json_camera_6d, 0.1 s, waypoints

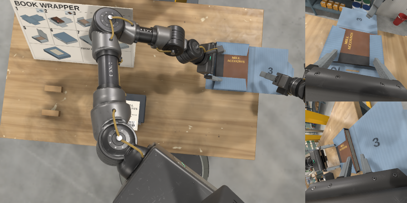R 449 -103 1217, -56 -36 75, 75 18 64, 26. L 275 -148 1242, 71 15 69, -13 99 -8, 110. Base. Camera 1270, 0 -8 -100
{"right": {"position": [0.449, -0.103, 1.217], "rotation": [0.364, -0.916, -0.172, 0.746, 0.176, 0.642], "gripper": 0.026}, "left": {"position": [0.275, -0.148, 1.242], "rotation": [0.694, 0.031, -0.719, -0.129, 0.988, -0.082], "gripper": 0.110}, "base": [0.000, 0.000, 0.000]}

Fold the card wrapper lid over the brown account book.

{"right": {"position": [0.507, -0.113, 1.226], "rotation": [0.493, -0.813, -0.311, 0.701, 0.159, 0.695], "gripper": 0.026}, "left": {"position": [0.275, -0.148, 1.244], "rotation": [0.695, 0.026, -0.719, -0.128, 0.988, -0.088], "gripper": 0.110}, "base": [0.000, 0.000, 0.000]}
